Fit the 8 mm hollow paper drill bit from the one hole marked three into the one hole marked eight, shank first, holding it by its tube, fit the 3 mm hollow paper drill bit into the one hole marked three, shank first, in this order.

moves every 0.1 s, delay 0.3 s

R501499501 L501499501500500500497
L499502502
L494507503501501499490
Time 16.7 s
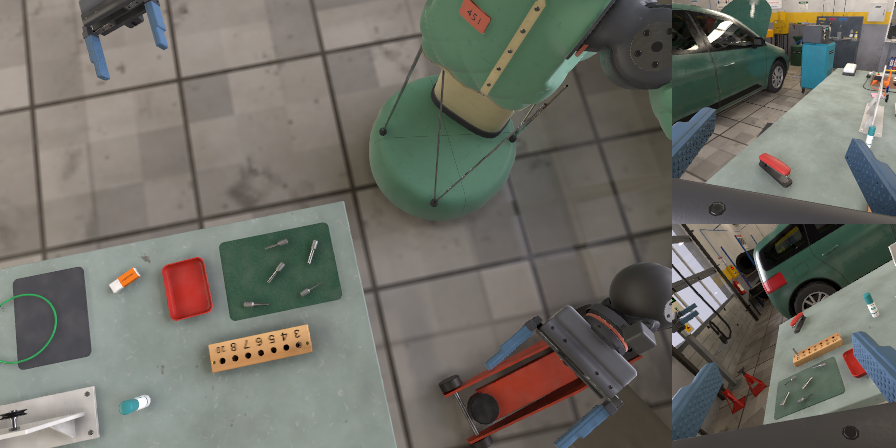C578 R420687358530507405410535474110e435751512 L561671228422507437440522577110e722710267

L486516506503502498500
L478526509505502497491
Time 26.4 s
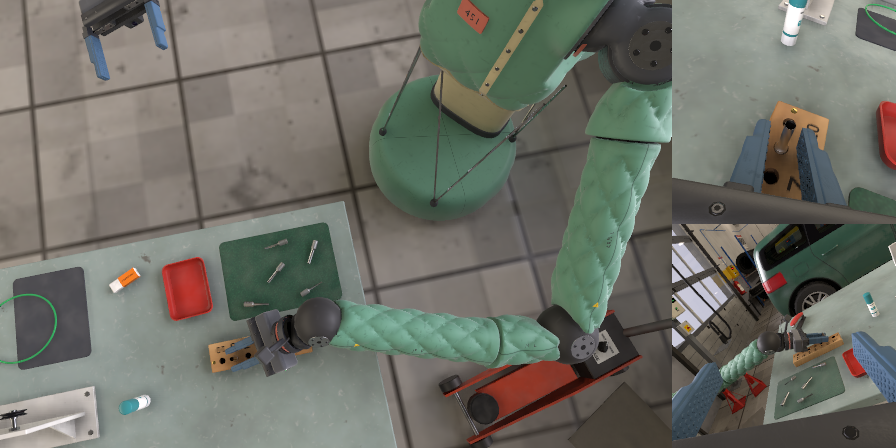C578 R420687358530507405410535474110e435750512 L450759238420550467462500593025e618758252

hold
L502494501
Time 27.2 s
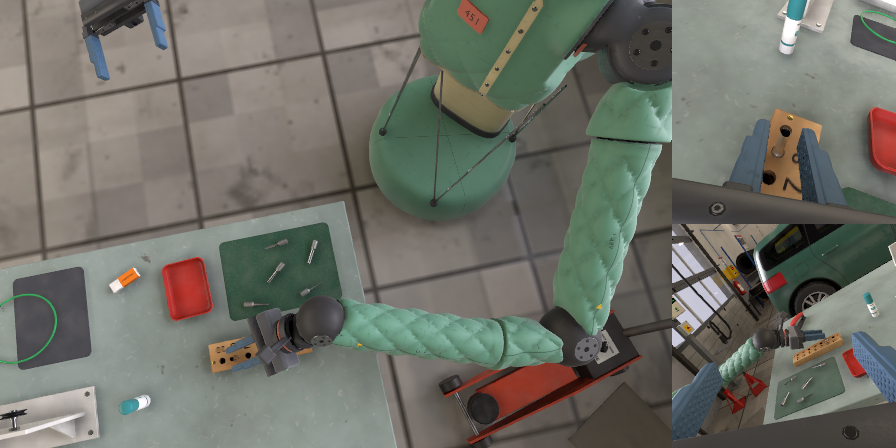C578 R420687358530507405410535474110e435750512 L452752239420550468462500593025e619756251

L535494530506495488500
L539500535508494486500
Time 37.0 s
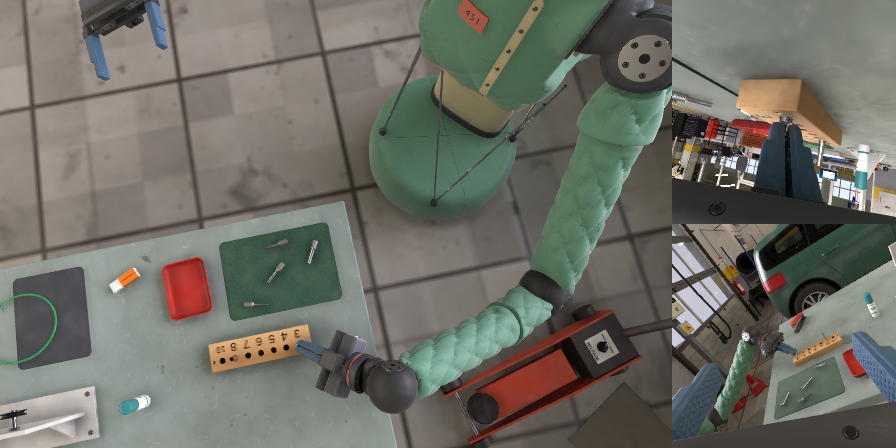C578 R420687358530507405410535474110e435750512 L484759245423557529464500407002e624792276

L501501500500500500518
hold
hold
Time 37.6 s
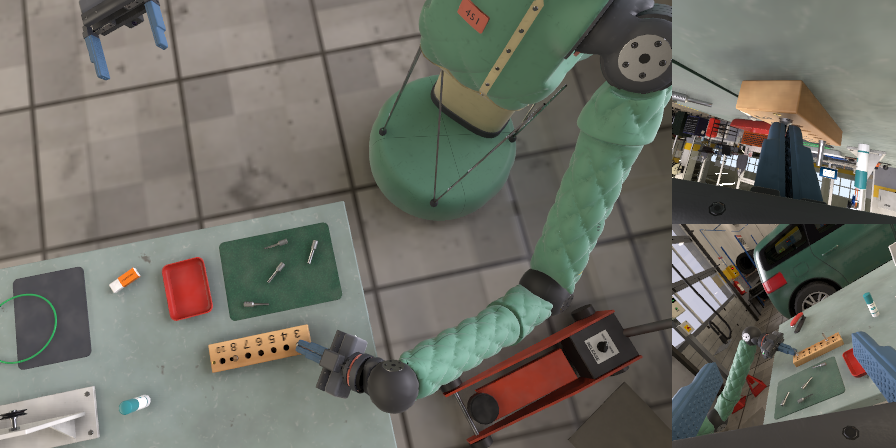C578 R420687358530507405410535474110e435750512 L484759245423556529464500407009e624793276

L502495500
L503492500
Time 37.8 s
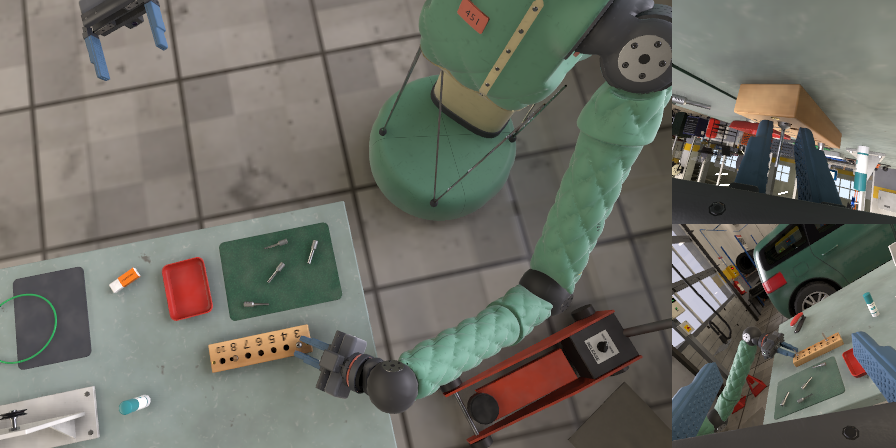C578 R420687358530507405410535474110e435750512 L484760245423556529464500407020e624793276

L505485499
L507476498
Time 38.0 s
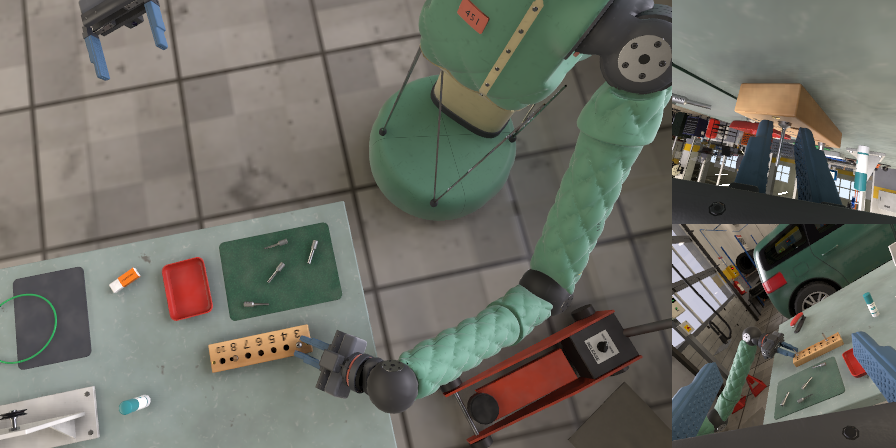C578 R420687358530507405410535474110e435750512 L484759245423556529464500407020e624793276

L509468498
L510464501
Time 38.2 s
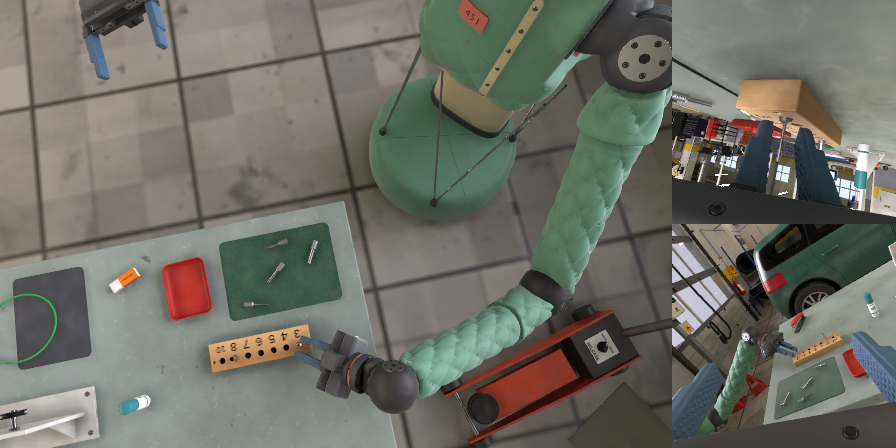C578 R420687358530507405410535474110e435750512 L484758245423556529464500407020e624792276

L513464507
L517465516e499493494
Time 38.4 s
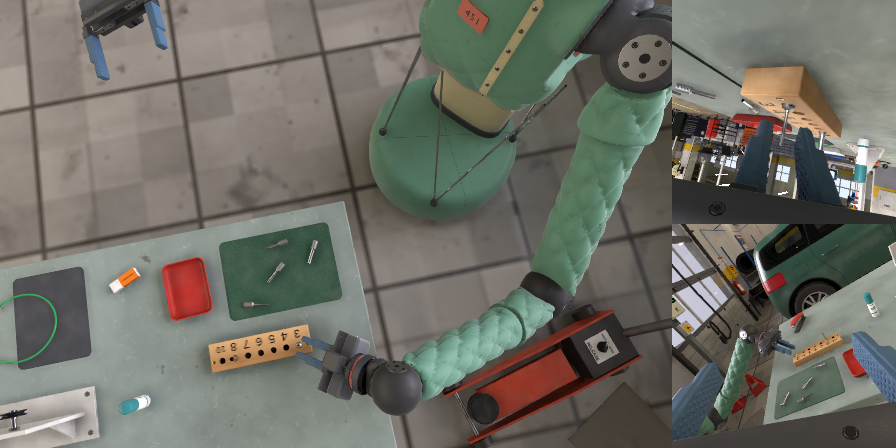C578 R420687358530507405410535474110e435750512 L486754245423556529464500407020e624791274

L520468522e501496497
L519471524e502497497
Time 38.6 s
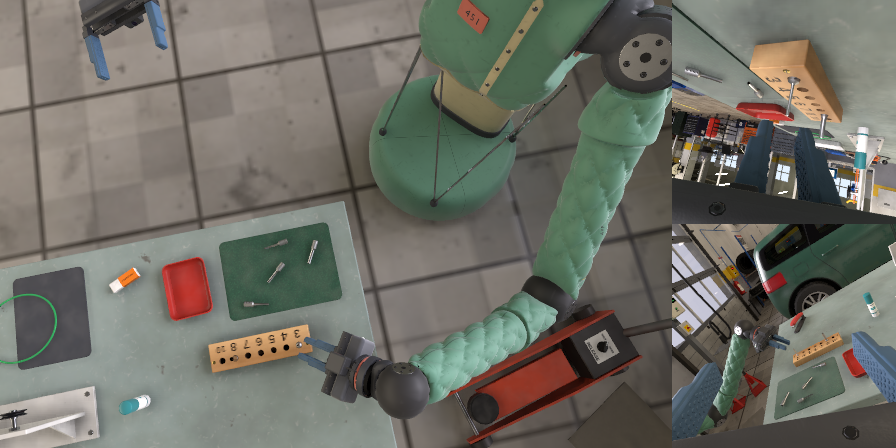C578 R420687358530507405410535474110e435750512 L487746245423556529464500407020e624788271

L516477521e501497497
L511485514
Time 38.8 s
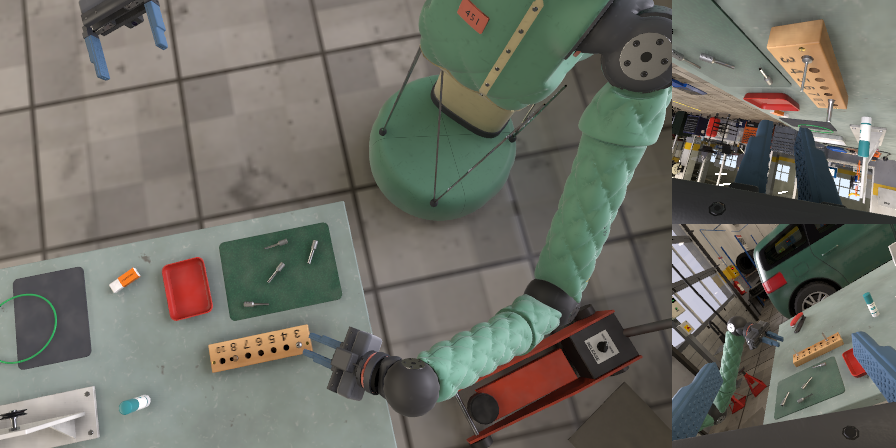C578 R420687358530507405410535474110e435750512 L491739247423556529464500407020e624786270

L506492507
L503496503
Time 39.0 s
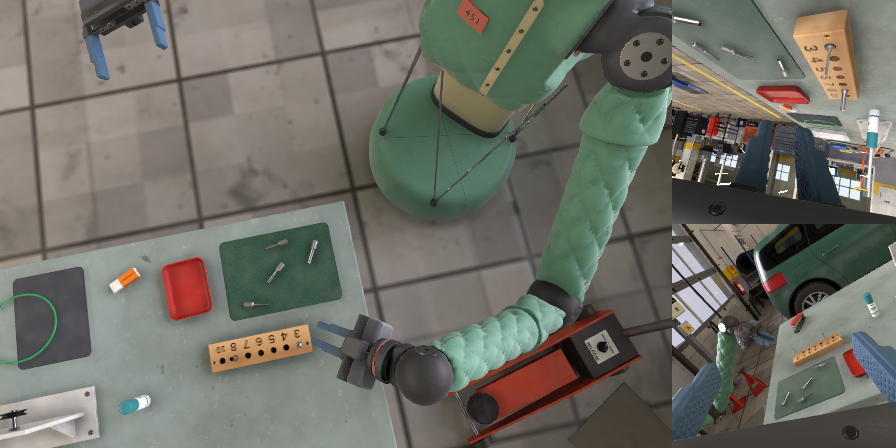C578 R420687358530507405410535474110e435750512 L495733252423556529465499406020e625785269

hold
hold
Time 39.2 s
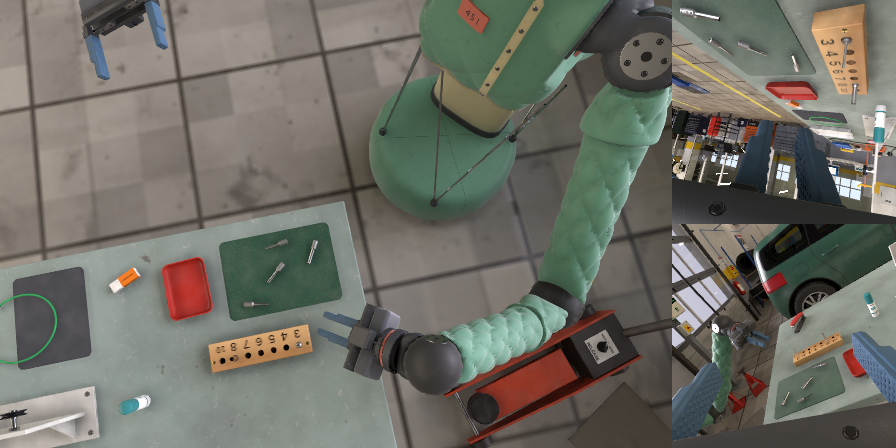C578 R420687358530507405410535474110e435750512 L497730256423556529465500407020e626785269

hold
hold
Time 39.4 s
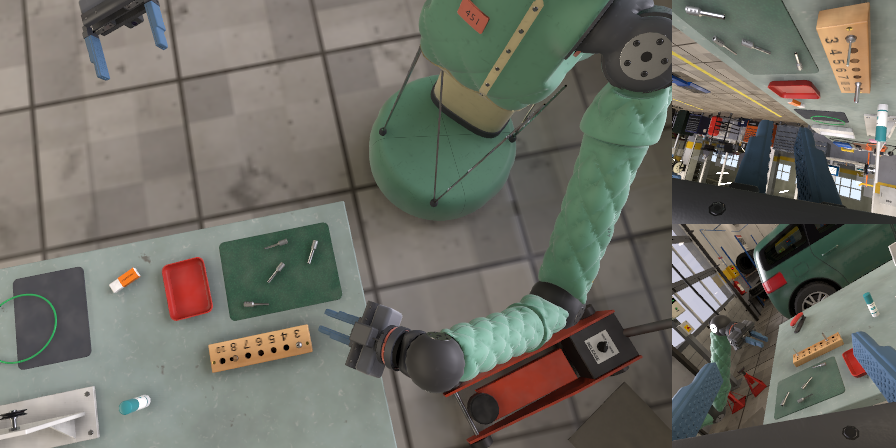C578 R420687358530507405410535474110e435750512 L497729257423556529464500407020e626785269

hold
hold
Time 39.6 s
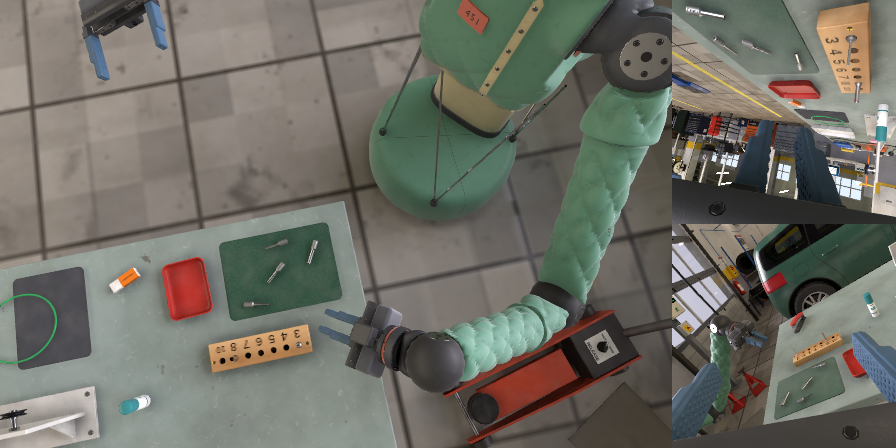C578 R420687358530507405410535474110e435750512 L497729257423556529464500407020e626785269

hold
hold
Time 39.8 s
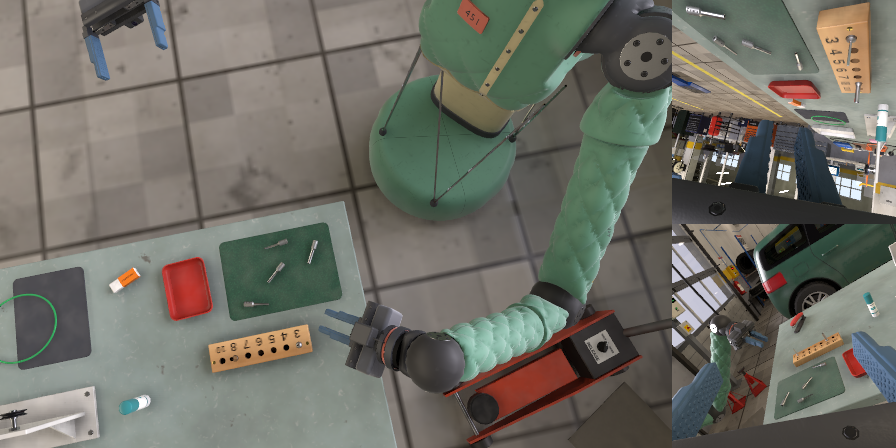C578 R420687358530507405410535474110e435750512 L497729257423556529464500407020e626785269

hold
hold
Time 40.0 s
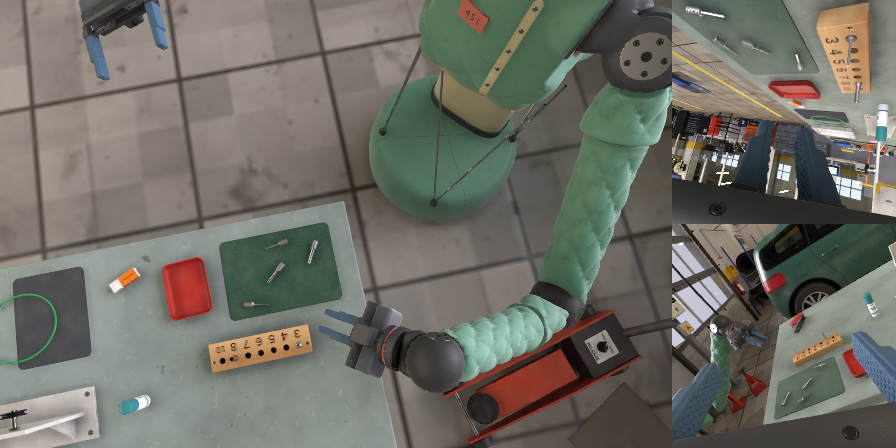C578 R420687358530507405410535474110e435750512 L497729257423556529464500407020e626785269

done
